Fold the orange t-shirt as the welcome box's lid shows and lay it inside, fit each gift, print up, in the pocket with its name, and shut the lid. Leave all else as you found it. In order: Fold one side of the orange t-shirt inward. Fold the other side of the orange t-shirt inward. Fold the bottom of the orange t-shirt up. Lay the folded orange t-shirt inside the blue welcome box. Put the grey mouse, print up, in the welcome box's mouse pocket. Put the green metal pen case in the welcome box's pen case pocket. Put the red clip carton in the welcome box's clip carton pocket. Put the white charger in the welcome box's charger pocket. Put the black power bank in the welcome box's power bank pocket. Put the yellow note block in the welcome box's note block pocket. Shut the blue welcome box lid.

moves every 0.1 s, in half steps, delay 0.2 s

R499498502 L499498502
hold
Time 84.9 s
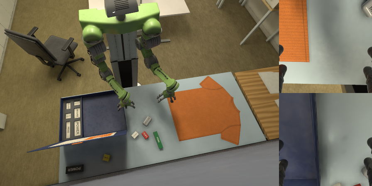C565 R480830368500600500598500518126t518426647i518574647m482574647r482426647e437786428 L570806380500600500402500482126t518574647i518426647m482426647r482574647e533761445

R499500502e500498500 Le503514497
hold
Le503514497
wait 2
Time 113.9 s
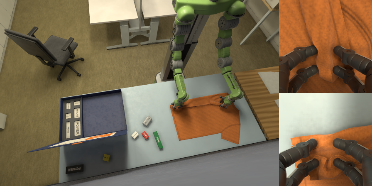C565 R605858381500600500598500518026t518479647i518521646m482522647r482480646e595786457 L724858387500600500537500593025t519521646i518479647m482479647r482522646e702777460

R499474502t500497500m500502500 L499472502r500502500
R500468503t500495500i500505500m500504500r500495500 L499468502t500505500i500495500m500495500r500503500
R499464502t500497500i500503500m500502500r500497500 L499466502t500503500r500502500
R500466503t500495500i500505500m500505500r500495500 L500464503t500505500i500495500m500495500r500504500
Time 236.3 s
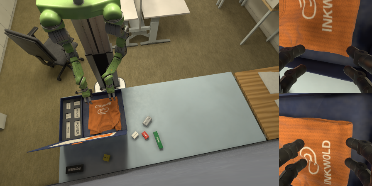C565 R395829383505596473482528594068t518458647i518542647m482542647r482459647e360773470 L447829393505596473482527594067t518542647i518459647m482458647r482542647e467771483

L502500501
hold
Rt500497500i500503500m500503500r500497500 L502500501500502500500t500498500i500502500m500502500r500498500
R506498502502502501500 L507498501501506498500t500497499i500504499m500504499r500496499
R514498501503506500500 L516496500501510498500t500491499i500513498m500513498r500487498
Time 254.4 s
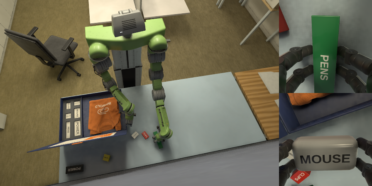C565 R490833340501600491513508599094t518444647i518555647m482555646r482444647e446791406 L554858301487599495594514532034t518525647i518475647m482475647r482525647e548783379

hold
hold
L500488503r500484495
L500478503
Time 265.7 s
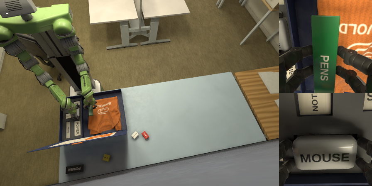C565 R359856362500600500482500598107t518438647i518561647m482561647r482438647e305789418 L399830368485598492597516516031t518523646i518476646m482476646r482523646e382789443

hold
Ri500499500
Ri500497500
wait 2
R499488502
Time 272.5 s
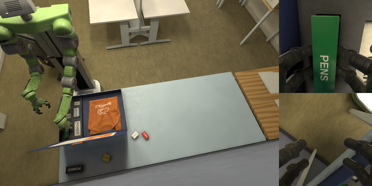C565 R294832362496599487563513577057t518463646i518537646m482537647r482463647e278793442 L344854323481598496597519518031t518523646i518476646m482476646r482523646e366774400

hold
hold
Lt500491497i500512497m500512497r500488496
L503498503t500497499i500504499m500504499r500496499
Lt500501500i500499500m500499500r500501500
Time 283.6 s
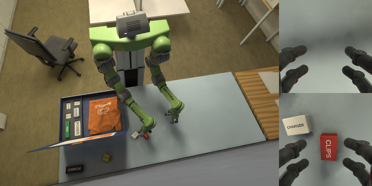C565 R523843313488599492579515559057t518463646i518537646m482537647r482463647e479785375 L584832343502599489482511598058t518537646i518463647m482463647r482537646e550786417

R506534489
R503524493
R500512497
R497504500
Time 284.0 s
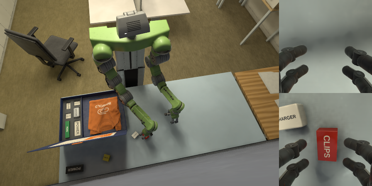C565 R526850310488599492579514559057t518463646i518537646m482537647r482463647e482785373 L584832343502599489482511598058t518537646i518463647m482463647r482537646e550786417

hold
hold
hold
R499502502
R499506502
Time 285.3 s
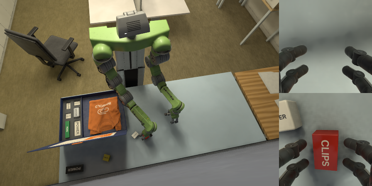C565 R525857310488599492579514559057t518463646i518537646m482537647r482463647e482785372 L584832343502599489482511598058t518537646i518463647m482463647r482537646e550786417

hold
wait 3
Rt500503500i500497500m500497500r500503500
Rt500505500i500495500m500495500r500505500
Rt500505500i500495500m500495500r500505500
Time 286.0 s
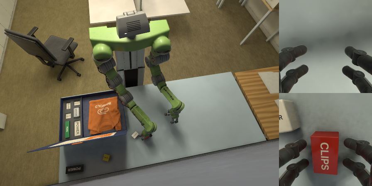C565 R525858309489599491579514559057t518464646i518537646m482537647r482463647e482786372 L584832343502599489482511598058t518537646i518463647m482463647r482537646e550786417

Rt500505500i500495500m500495500r500505500
Rt500505500i500495500m500495500r500505500
Rt500505500i500495500m500495500r500506500
Rt500505500i500495500m500495500r500506500
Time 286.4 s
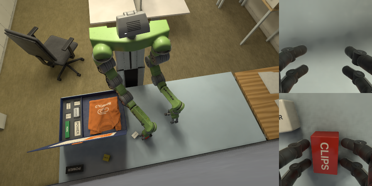C565 R525858309489599491579514559045t518470647i518531647m482531647r482469647e482786372 L584832343502599489482511598058t518537646i518463647m482463647r482537646e550786417

Rt500505500i500495500m500495500r500506500
Rt500501500i500499500m500499500r500502500
Rt500505499i500492498m500492498r500508498
Rt500509497i500486496m500486496r500514495
Rt500512496i500482494m500482494r500518494
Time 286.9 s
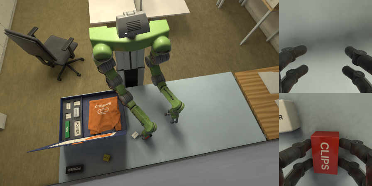C565 R525858309489599491579514559038t518474647i518527647m482527647r482474647e482786372 L584832343502599489482511598058t518537646i518463647m482463647r482537646e550786417

Ri500483495
Rr500516495
Rm500483495
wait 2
R500486503
R503472503
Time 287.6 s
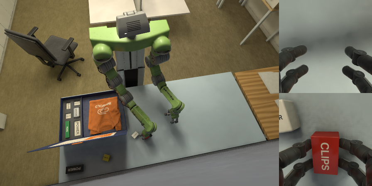C565 R525858309489599491579514559035t518475646i518526646m482526646r482475646e482786372 L584832343502599489482511598058t518537646i518463647m482463647r482537646e550786417

R503456503
R501446506500502500500
R494440513500506500500
R487442526500510500500
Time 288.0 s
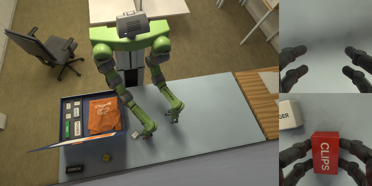C565 R526850310489599491579514559035t518475646i518526646m482526646r482475646e481785373 L584832343502599489482511598058t518537646i518463647m482463647r482537646e550786417

R473446545499510502500
R462450562499512502500
R452458572499512502500
R448466571499512502500 L496498502
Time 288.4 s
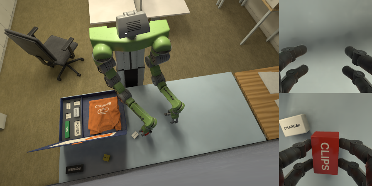C565 R522839318488599491583515553035t518475646i518526646m482526646r482475646e476788380 L585832343502599489482511598058t518537646i518463647m482463647r482537646e550786417

R445478558500514503500 L488498496502498501500
R444486544500514503500 L477498487503494503500
R437490534500514503500 L465498477505490504500
R425494529499514502500 L451502471506486505500
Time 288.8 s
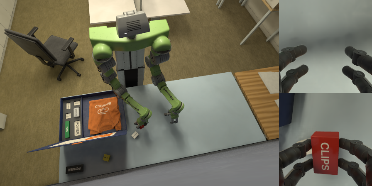C565 R511834330487599490588516545035t518475646i518526646m482526646r482475646e467791390 L582831342501600491480510598058t518537646i518463647m482463647r482537646e550786416

R417496523499514502500 L440500467506484505500
R411496518500514503500 L432500463508482506500
R412496511500514503500 L431502462509480508500
R414498505499514502500 L431504462509480508500
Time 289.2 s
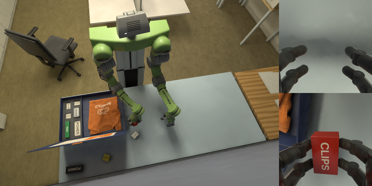C565 R495832335486599491592516536035t518475646i518526646m482526646r482475646e457792399 L571832335498600496469503595058t518537646i518463647m482463647r482537646e550783410

R419500499499514502500 L429506463509480508500
R420500494500514503500 L428504465508480509500
R421500493499512504500 L430504466507480508500
R421500493497512503500 L428506468508480506500
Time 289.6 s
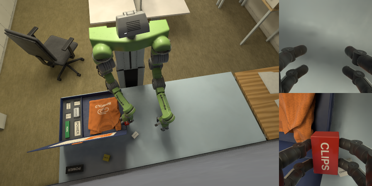C565 R480832335486599491595516528035t518475646i518526646m482526646r482475646e452793403 L558833328494600502457495590058t518537646i518463647m482463647r482537646e549780403

R427500492497510503500 L426506471506482505500
R437500492499510502500 L425506472503486503500e481494466
R451500494 L425508472503488500500e478496467
R467498496499504502500e497494503 L421510470503486500500e475496464
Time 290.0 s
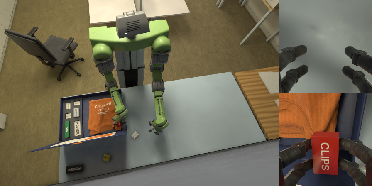C565 R464832332484598491596518520035t518475646i518526646m482526646r482475646e449794407 L543835321490599507445489583058t518537646i518463647m482463647r482537646e547776394

R483498499 L423510471503486500500
R494500501500502503500 L425512472502488501500
L425516475500488500500
L428518478501488498500
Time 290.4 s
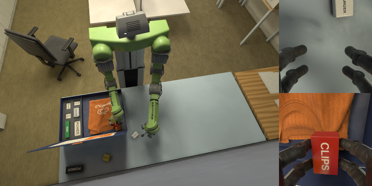C565 R458832331483598492597518517035t518475646i518526646m482526646r482475646e448793408 L525837314490599509437487576058t518537646i518463647m482463647r482537646e540774385

L431520483503488500500
R500498503 L437524485502488501500
L447532493500492500500
L459538500
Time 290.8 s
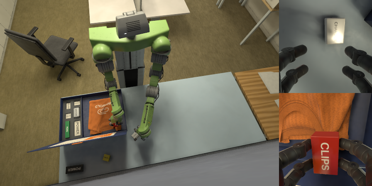C565 R458832331482598492597519517035t518475646i518526646m482526646r482475646e448793408 L510842309490599510430486570058t518537646i518463647m482463647r482537646e533771378

L471534505
L481526505
L492512504
hold
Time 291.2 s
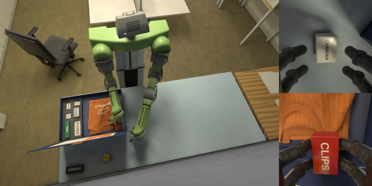C565 R458832331482598492597519517035t518475646i518526646m482526646r482475646e448793408 L503849309490599510429486569058t518537646i518463647m482463647r482537646e530772376

L500498503
hold
hold
L502498501
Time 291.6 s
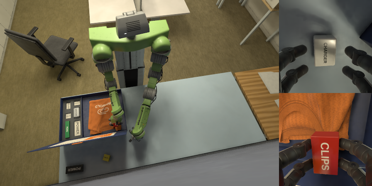C565 R458832331482598492597519517035t518475646i518526646m482526646r482475646e448793408 L502850309490599510429486569058t518537646i518463647m482463647r482537646e529773376

hold
R503498503 L503498503
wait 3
L500502503
L499506502
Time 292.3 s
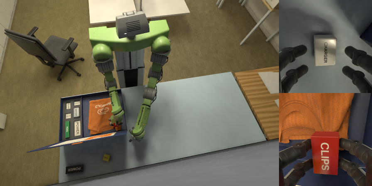C565 R458832331482598492597519517035t518475646i518526646m482526646r482475646e448793408 L503850309490599510429486569058t518537646i518463647m482463647r482537646e530773376

L499512502
L499514502
L500518503
L499520502
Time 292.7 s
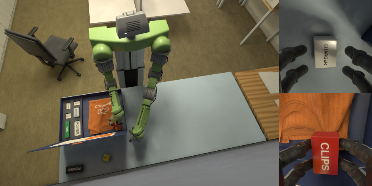C565 R458832331482598492597519517035t518475646i518526646m482526646r482475646e448793408 L502852309490599510429486569058t518537646i518463647m482463647r482537646e529773376

L499520502
L499516502
L499514504
L500508503
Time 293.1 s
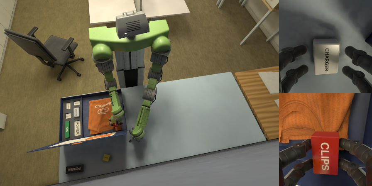C565 R458832331482598492597519517035t518475646i518526646m482526646r482475646e448793408 L502856309490599510429486569058t518537646i518463647m482463647r482537646e529774375

L500504503
hold
hold
hold
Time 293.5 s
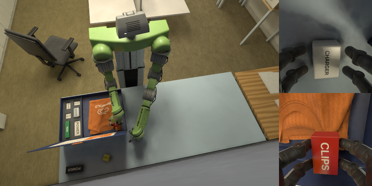C565 R458832331482598492597519517035t518475646i518526646m482526646r482475646e448793408 L502858309490599510429486569058t518537646i518463647m482463647r482537646e529774375

Lt500495500i500505500m500505500r500495500
hold
Lt500495500i500505500m500505500r500495500
Lt500496500i500505500m500505500r500495500
Lt500496500i500505500m500505500r500495500
Lt500496500i500505500m500505500r500495500
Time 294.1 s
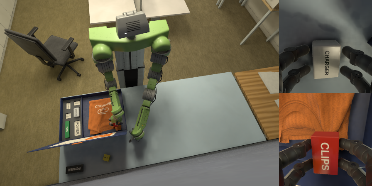C565 R458832331482598492597519517035t518475646i518526646m482526646r482475646e448793408 L502858309490599510429486569048t518532646i518468647m482468647r482532646e529774375

Lt500496500i500505500m500505500r500495500
Lt500499500i500501500m500501500r500500501
Lt500497499i500506498m500507498r500494498
Lt500492498i500513496m500513496r500487496
Lt500488497i500517495m500518495r500482495
Lm500517495
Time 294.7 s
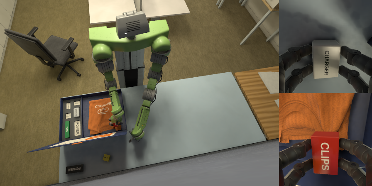C565 R458832331482598492597519517035t518475646i518526646m482526646r482475646e448793408 L502858309490599510429486569039t518528646i518473646m482473647r482528646e529774375

hold
hold
L503486500
L506474499
L512460502
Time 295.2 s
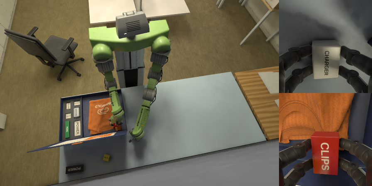C565 R458832331482598492597519517035t518475646i518526646m482526646r482475646e448793408 L502857309490599510429486569037t518527646i518474646m482474646r482527646e529774375

L518454507500502500500
L529448508497508500500e518502519
L543450514496512502500e524510527
L556452520496514502500
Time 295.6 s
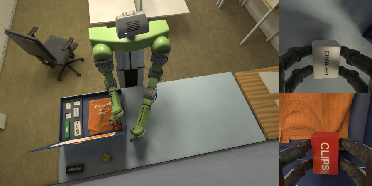C565 R458832331482598492597519517035t518475646i518526646m482526646r482475646e448793408 L505848309490599509431487571037t518527646i518474646m482474646r482527646e531774378

L565456524496514502500
L571462527499516502500
L573468528499516502500
L569476530497518500500
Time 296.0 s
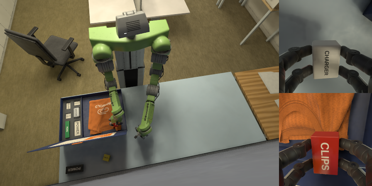C565 R458832331482598492597519517035t518475646i518526646m482526646r482475646e448793408 L518839314489599506439488578037t518527646i518474646m482474646r482527646e538775386

L566482533497520497500
L562484535498522496500
L559484538499524494500
L557488544499526494500
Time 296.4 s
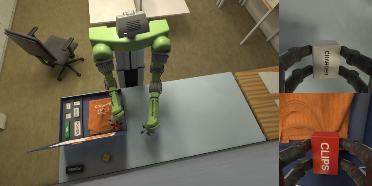C565 R458832331482598492597519517035t518475646i518526646m482526646r482475646e448793408 L532835320491599505450491586037t518527646i518474646m482474646r482527646e542777394

L557490551497526495500
L556490555497524495500
L554492557499524494500
L550494553499522494500
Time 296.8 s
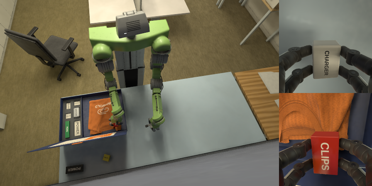C565 R458832331482598492597519517035t518475646i518526646m482526646r482475646e448793408 L544832330495600504466495594037t518527646i518474646m482474646r482527646e545779404

L542498550498520496500
L531498538500516497500e502512532
L521500528500510497500e501510521
L510500516e500506510
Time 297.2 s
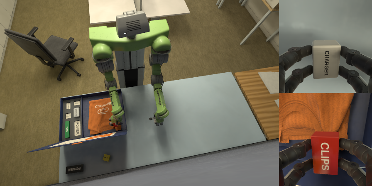C565 R458832331482598492597519517035t518475646i518526646m482526646r482475646e448793407 L553832340498600503480497598037t518527646i518474646m482474646r482527646e546781414

L504498508501502498500e500500503
Le501498496
hold
hold
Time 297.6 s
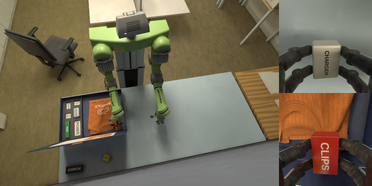C565 R458832331482598492597519517035t518475646i518526646m482526646r482475646e449793407 L554831341499600503482497598037t518527646i518474646m482474646r482527646e546781415

hold
L499500502
hold
L499500502
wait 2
B499499500
B498495500
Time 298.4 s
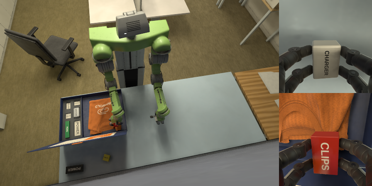C565 R458832331482598492597519517035t518475646i518526646m482526646r482475646e449793407 L554832341499600503482497598037t518527646i518474646m482474646r482527646e546782415

B496488500
B493482500
Ri500482495r500515496 B490476500
B488470500
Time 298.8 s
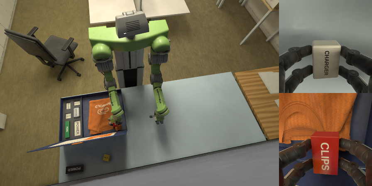C565 R455832332482598492597519517035t518475646i518526646m482526646r482475646e444793408 L550832342499600503482496598037t518527646i518474646m482474646r482527646e542782416

B486464500
B483459500
B481454499
B480449499
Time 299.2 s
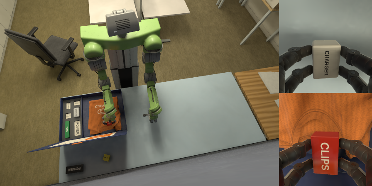C565 R439832335482598492597519517035t518475646i518526646m482526646r482475646e429793411 L535832345499600503482497598037t518527646i518474646m482474646r482527646e527782419

B478445500
B476441500
B475438500
B474435499
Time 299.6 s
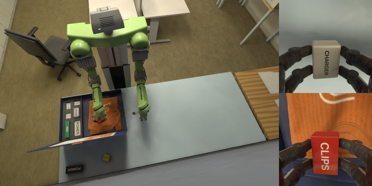C565 R419832340482598492597519517035t518475646i518526646m482526646r482475646e412793415 L514832349499600503482497598037t518527646i518474646m482474646r482527646e510782422

B473433500
B472431500
B472430500
B472429499
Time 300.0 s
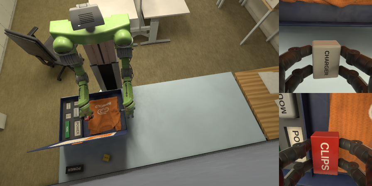C565 R386832346482598492597519517035t518475646i518526646m482526646r482475646e376793422 L481832356499600503482497598037t518527646i518474646m482474646r482527646e474782430

B472429499
B472429500
B472430500
B472432500
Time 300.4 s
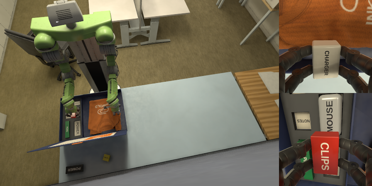C565 R354832353482598492597519517035t518475646i518526646m482526646r482475646e345793429 L450832362499600503483497598037t518527646i518474646m482474646r482527646e442782436

B473434499
B475437499
B476440500
B477444500
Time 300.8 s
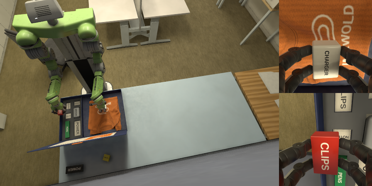C565 R324832359482598492597519517035t518475646i518526646m482526646r482475646e315793435 L420832368499600503483497598037t518527646i518474646m482474646r482527646e413782442

B479448500
B481452500
B483457500
B485462499
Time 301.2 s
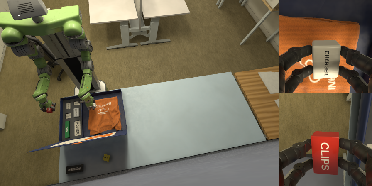C565 R301832364482598492597519517035t518475646i518526646m482526646r482475646e292793440 L397832373499600503483497598037t518527646i518474646m482474646r482527646e390782447

B487468499
R504498501500500500500 B489473500
B492480500
B495486500
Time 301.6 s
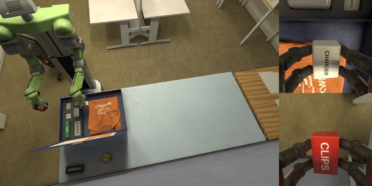C565 R286832367483598492597519517035t518475646i518526646m482526646r482475646e277793443 L382832376499600503483497598037t518527646i518474646m482474646r482527646e375782450

B497492500
hold
hold
hold
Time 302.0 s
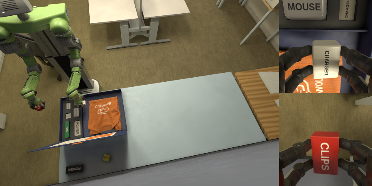C565 R282832368483598492597518517035t518475646i518526646m482526646r482475646e273793443 L378832377499600503483497598037t518527646i518474646m482474646r482527646e370782451

hold
hold
hold
hold
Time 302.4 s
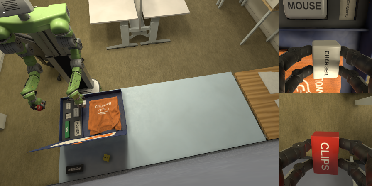C565 R282832368482598492597519517035t518475646i518526646m482526646r482475646e273793444 L378832377499600503483497598037t518527646i518474646m482474646r482527646e371782451

hold
hold
L495498503
L485498506502500501500
L474500510504500501500
